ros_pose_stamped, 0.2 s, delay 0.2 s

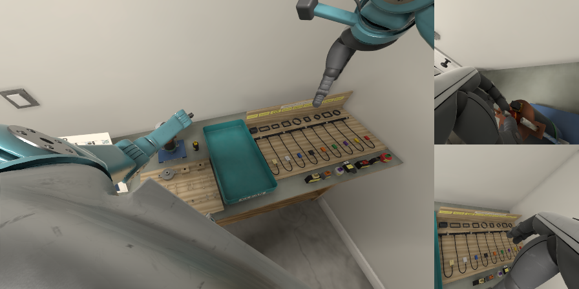R 458 22 577, 0 0 -100, 100 0 0, 96, tips 15 -12 123, 21 106 124, 4 106 125. L 389 555 125, -3 12 -99, 23 -97 -12, 4, tips 18 -32 107, 18 -59 109, 6 -45 64. Base. Camera 76 41 781, 51 33 -79, 55 -84 0
right_pose: {position: {x: 0.4584, y: 0.0218, z: 0.5769}, orientation: {x: -0.707, y: -0.707, z: 0.000, w: 0.000}}
right_gripper: {position: 0.0960}
right_thumb: {thumb_x: 0.0150, thumb_y: -0.0120, thumb_z: 0.1231}
right_index: {index_x: 0.0212, index_y: 0.1056, index_z: 0.1243}
right_middle: {middle_x: 0.0040, middle_y: 0.1063, middle_z: 0.1253}
left_pose: {position: {x: 0.3889, y: 0.5546, z: 0.1251}, orientation: {x: -0.991, y: -0.117, z: 0.008, w: 0.061}}
left_gripper: {position: 0.0044}
left_thumb: {thumb_x: 0.0175, thumb_y: -0.0325, thumb_z: 0.1067}
left_index: {index_x: 0.0184, index_y: -0.0591, index_z: 0.1087}
left_middle: {middle_x: 0.0062, middle_y: -0.0446, middle_z: 0.0640}
base: {forward: 0.0000, left: 0.0000, turn_left: 0.000}

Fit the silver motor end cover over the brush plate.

left_pose: {position: {x: 0.3890, y: 0.5546, z: 0.1321}, orientation: {x: -0.991, y: -0.117, z: 0.008, w: 0.061}}
left_gripper: {position: 0.0114}
left_thumb: {thumb_x: 0.0177, thumb_y: -0.0289, thumb_z: 0.1058}
left_index: {index_x: 0.0175, index_y: -0.0657, index_z: 0.1075}
left_middle: {middle_x: 0.0062, middle_y: -0.0446, middle_z: 0.0700}
base: {forward: 0.0000, left: -0.0002, turn_left: 0.000}
